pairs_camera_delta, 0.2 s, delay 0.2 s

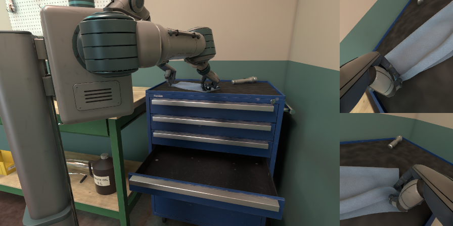R 199 -132 1075, -13 72 69, 96 -9 28, 4, tips 16 32 121, 16 66 123, 7 35 85, -8 31 77, -18 32 69. L 6 -181 1240, 3 96 29, -71 22 -66, 0, tips 16 -41 119, 17 -57 121, 6 -33 79, -8 -29 70, -16 -31 61. Camera 606, -2 -95 -30

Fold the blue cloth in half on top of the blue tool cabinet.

R: position x=+0 y=+4 z=+3 rotation rx=-0.4 ry=-0.1 rz=+0.2 grip=-2 thumb thumb_x=-1 thumb_y=+3 thumb_z=+0 index index_x=+0 index_y=-3 index_z=+0 ring ring_x=+0 ring_y=+0 ring_z=+0 little little_x=+0 little_y=+0 little_z=+1 | L: position x=+0 y=+4 z=+2 rotation rx=-0.3 ry=-0.1 rz=+0.2 thumb thumb_x=+0 thumb_y=-3 thumb_z=+1 index index_x=+0 index_y=+2 index_z=+0 middle middle_x=+1 middle_y=+0 middle_z=+0 ring ring_x=+0 ring_y=-1 ring_z=-1 little little_x=+0 little_y=-1 little_z=+3
